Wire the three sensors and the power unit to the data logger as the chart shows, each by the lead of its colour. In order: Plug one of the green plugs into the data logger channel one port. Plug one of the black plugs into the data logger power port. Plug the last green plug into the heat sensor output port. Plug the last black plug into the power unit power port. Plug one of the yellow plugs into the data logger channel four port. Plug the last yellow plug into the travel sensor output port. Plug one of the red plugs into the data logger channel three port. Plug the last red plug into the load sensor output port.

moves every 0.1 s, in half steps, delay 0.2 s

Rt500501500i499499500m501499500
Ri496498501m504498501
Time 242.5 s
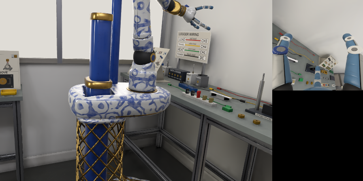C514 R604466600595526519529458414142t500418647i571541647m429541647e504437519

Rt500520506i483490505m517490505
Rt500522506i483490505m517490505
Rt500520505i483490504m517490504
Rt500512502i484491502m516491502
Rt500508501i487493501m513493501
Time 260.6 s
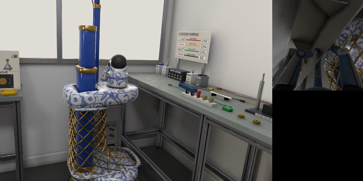C514 R423691706500600500544500410017t500500643i521514647m479514647e459557720

R500538500e500540500
R500536500e500538500
R500532500e502534502
R500538500e500540500
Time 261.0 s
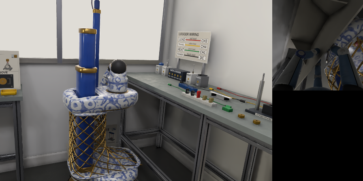C514 R423699706500600500544500410017t500500643i521514647m479514647e459565720

R500538500e500538500
R500536500e500536500
R500532500e502534502
R500536500e500538502
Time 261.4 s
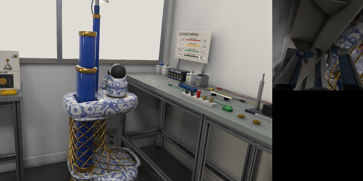C514 R423708706500600500544500410017t500500643i521514647m479514647e459574719

R500542500e500542500
R500538500e500540500
R500528500e502532502
R500518500e502520502
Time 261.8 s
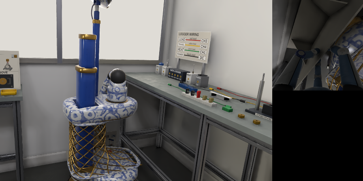C514 R423716706500600500544500410017t500500643i521514647m479514647e459582720

Re502508502
hold
R500500500
hold
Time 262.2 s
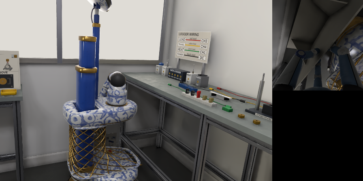C514 R423719706500600500544500410017t500500643i521514647m479514647e460585720

hold
R498508502
R497518505
R494524511
R490524520
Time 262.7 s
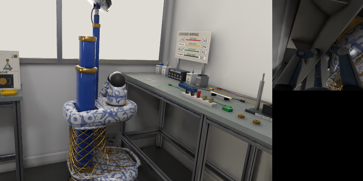C514 R423720707500600500544500410017t500500643i521514647m479514647e459587719

R484520532
R479514541
R476510547
R475512550
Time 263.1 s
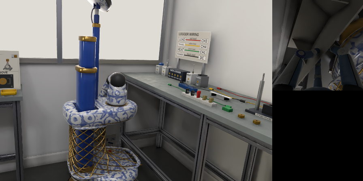C514 R420725712500600499544499410018t500500643i521514647m479514647e456591718

R473516552
R473518552502500502500
R475520550
R476520545
